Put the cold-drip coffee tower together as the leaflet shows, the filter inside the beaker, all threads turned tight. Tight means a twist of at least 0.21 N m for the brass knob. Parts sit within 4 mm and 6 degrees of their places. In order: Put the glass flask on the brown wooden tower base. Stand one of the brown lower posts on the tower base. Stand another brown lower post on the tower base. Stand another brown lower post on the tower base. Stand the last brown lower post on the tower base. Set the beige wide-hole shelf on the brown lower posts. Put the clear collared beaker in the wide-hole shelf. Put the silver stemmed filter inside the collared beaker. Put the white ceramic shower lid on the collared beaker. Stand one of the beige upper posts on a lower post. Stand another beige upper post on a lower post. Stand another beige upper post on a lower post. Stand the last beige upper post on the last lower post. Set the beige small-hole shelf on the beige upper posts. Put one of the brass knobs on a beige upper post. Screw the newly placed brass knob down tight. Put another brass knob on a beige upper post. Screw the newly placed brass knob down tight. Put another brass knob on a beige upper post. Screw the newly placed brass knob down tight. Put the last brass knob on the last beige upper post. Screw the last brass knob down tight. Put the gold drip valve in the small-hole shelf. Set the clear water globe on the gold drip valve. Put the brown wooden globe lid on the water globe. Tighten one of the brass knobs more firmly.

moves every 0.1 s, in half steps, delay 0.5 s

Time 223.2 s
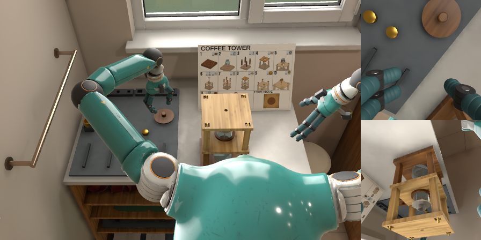C547 R588711444449584519465500406126t500425646i512574647m488574647e674688390 L468749499504600501584496554046t500533646i512471647m488470647e426675438

L481550501501488503500
L494526499
L498508499500498500500
hold
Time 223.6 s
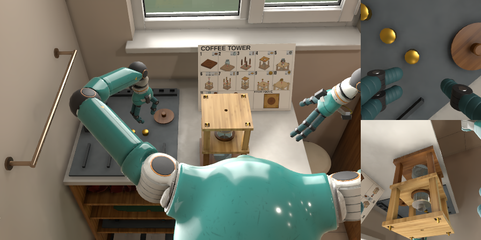C547 R588711444449584519465500406126t500425646i512574647m488574647e674688390 L452766502502600500576498565042t500531646i512472647m488471647e423682437

hold
L505516496
L510532492t500496500i500504500m500504500
L510542492t500497499i500503499m500502499
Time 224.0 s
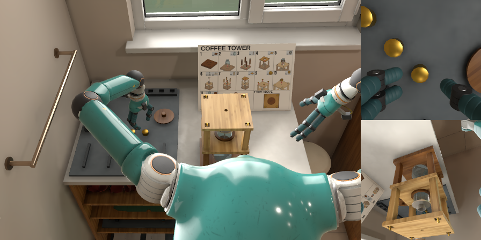C547 R588711444449584519465500406126t500425646i512574647m488574647e674688390 L448775502500600500571500570042t500531645i512471647m488471647e423686438

L509542493t500493499i500506499m500506499
L505538496t500498500i500502500m500501500
L504532498t500495499i500505499m500504499
L500518500t500501501i500499501m500499501
Li500499500
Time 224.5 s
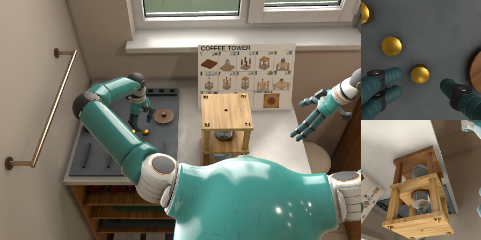C547 R588711444449584519465500406126t500425646i512574647m488574647e674688390 L449778501500600500571500570041t500530645i512472647m488472647e423688438

Lm500499501
Lt500496500i500504500m500504500
Lt500495500i500505500m500505500
Lt500495500m500505500
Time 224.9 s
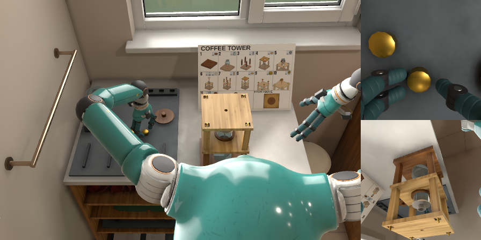C547 R588711444449584519465500406126t500425646i512574647m488574647e674688390 L450786500500600500572500570032t500525645i512476646m488475646e425692440

Lt500495500i500505500m500505500
Lt500495500i500505500m500505500
Lt500499500i500501500m500505500
Lm500502500
Lt500494498i500505498m500504498
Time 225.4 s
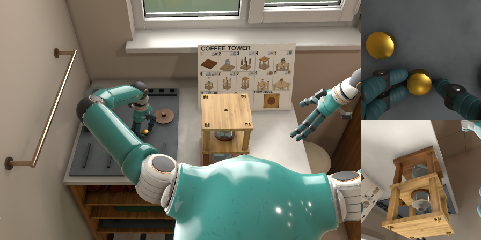C547 R588711444449584519465500406126t500425646i512574647m488574647e674688390 L450787500500600500572500570028t500523645i512478647m488478647e425692440

Lt500489496i500509497m500506497
Lt500489496
Lm500506498
hold
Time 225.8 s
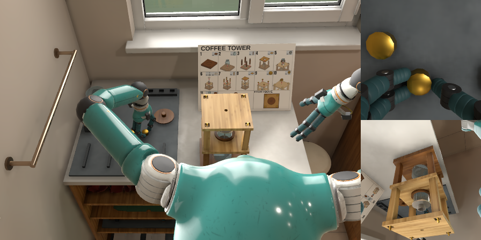C547 R588711444449584519465500406126t500425646i512574647m488574647e674688390 L450787500500600500571500570021t500520646i512481647m488482647e425692440

hold
L500478500500498500500
L503456499500492500500
L514434499500472500500
